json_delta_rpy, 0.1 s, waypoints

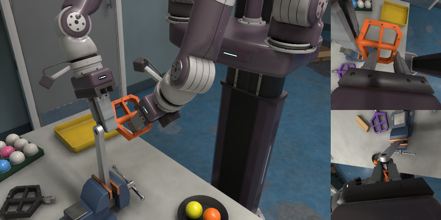R 533 21 257, -2 39 -92, 4 -92 -39, 18. L 449 44 240, 0 -65 -76, -100 -1 0, 45. Base. Camera 816 496 614, -60 -62 -51, -72 69 1

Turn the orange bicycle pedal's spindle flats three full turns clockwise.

{"right": {"position": {"x": -0.3, "y": -2.7, "z": -1.0}, "rotation": {"roll": 33.3, "pitch": -1.0, "yaw": 0.5}, "grip": 0.00}, "left": {"position": {"x": 0.9, "y": 0.5, "z": 0.1}, "rotation": {"roll": -0.1, "pitch": 0.4, "yaw": -0.6}, "grip": 0.38}, "base": {"forward": -0.1, "left": 0.0, "turn_left": 0.0}}
